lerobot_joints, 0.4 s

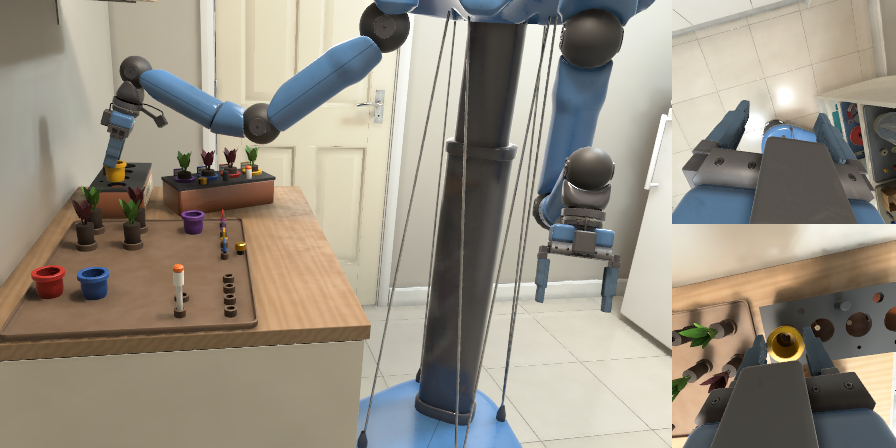R joints 70 44 72 5 -98 -15, 316 -817 144, 18 -25 -95, -81 -59 0, 53. L joints 10 -10 136 0 -104 0, 410 273 77, 37 7 -93, 17 -99 -1, 94. Torso joints 687. Base. Camera 1378 248 495, -87 -37 -33, -41 91 5
{"right_j1.pos": 70.2, "right_j2.pos": 43.6, "right_j3.pos": 71.8, "right_j4.pos": 4.9, "right_j5.pos": -98.0, "right_j6.pos": -14.8, "right_grip.pos": 56, "left_j1.pos": 9.6, "left_j2.pos": -10.2, "left_j3.pos": 136.1, "left_j4.pos": -0.4, "left_j5.pos": -103.9, "left_j6.pos": 0.1, "left_grip.pos": 100, "t1.pos": 687.4, "forward.pos": 0.0, "left.pos": 0.0, "turn_left.pos": 0.0}

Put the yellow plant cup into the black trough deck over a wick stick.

{"right_j1.pos": 70.3, "right_j2.pos": 42.3, "right_j3.pos": 70.0, "right_j4.pos": 4.9, "right_j5.pos": -94.9, "right_j6.pos": -15.1, "right_grip.pos": 51, "left_j1.pos": 9.6, "left_j2.pos": -10.2, "left_j3.pos": 136.1, "left_j4.pos": -0.4, "left_j5.pos": -103.9, "left_j6.pos": 0.1, "left_grip.pos": 100, "t1.pos": 687.4, "forward.pos": 0.0, "left.pos": 0.0, "turn_left.pos": 0.0}
